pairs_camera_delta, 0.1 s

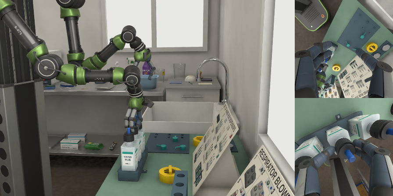R -60 136 1390, -11 99 -7, -40 -10 -91, 40, tips 0 -29 145, 12 28 147, -12 29 146. L -22 -105 1644, 2 98 20, 94 -9 33, 54, tips 0 36 145, 12 -35 146, -12 -35 146. Base. Camera 592, -2 -98 -20

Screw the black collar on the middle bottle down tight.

R: position x=-1 y=+0 z=+0 rotation rx=-0.4 ry=-19.5 rz=-4.0 grip=+8 thumb thumb_x=+0 thumb_y=-5 thumb_z=+0 index index_x=+0 index_y=+5 index_z=+0 middle middle_x=+0 middle_y=+4 middle_z=+0 | L: position x=+0 y=+0 z=+0 grip=+1 thumb thumb_x=+0 thumb_y=+0 thumb_z=+0 index index_x=+0 index_y=+0 index_z=+0 middle middle_x=+0 middle_y=-1 middle_z=+0 | base forward=+0 left=+0 turn_left=+0.0
